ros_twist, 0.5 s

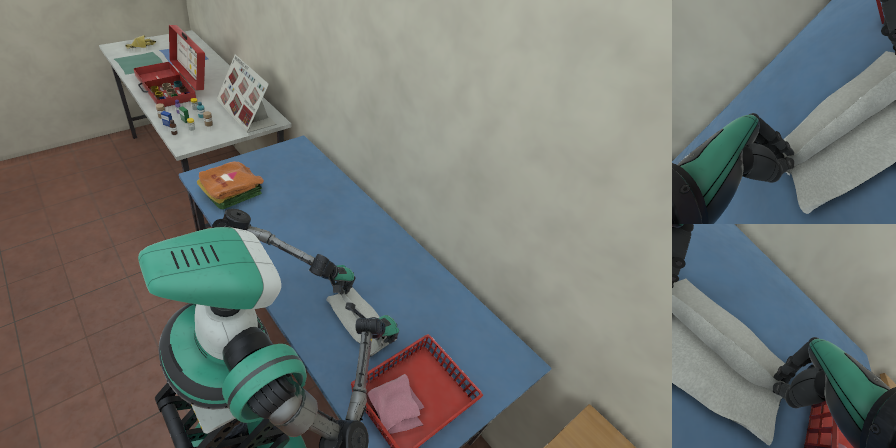R 533 -104 44, 4 1 -100, 99 13 4, 0, tips 16 36 125, 22 50 126, 7 52 126, -13 48 122, -28 50 109. L 534 124 42, 3 0 -100, -99 12 -3, 0, tips 15 -37 125, 21 -51 126, 3 -48 126, -13 -47 122, -27 -49 110. Base. Camera -141 -636 1395, 44 56 -70, 83 -56 7

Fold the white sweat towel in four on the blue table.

right_twist: {linear: {x: -0.001, y: 0.002, z: 0.000}, angular: {x: 0.00, y: 0.00, z: 0.00}}
right_gripper: {position: 0.057}
right_thumb: {thumb_x: -0.009, thumb_y: -0.117, thumb_z: 0.033}
right_index: {index_x: 0.005, index_y: 0.099, index_z: 0.017}
right_middle: {middle_x: -0.001, middle_y: 0.074, middle_z: 0.009}
right_ring: {ring_x: 0.000, ring_y: 0.058, ring_z: -0.001}
right_little: {little_x: 0.003, little_y: 0.060, little_z: -0.002}
left_twist: {linear: {x: 0.000, y: 0.000, z: 0.000}, angular: {x: 0.00, y: 0.00, z: 0.00}}
left_gripper: {position: 0.055}
left_thumb: {thumb_x: -0.008, thumb_y: 0.118, thumb_z: 0.033}
left_index: {index_x: 0.003, index_y: -0.096, index_z: 0.014}
left_middle: {middle_x: -0.001, middle_y: -0.079, middle_z: 0.008}
left_ring: {ring_x: 0.000, ring_y: -0.060, ring_z: -0.001}
left_little: {little_x: 0.001, little_y: -0.060, little_z: 0.000}
cmd_vel: {linear: {x: 0.000, y: 0.000}, angular: {z: 0.000}}
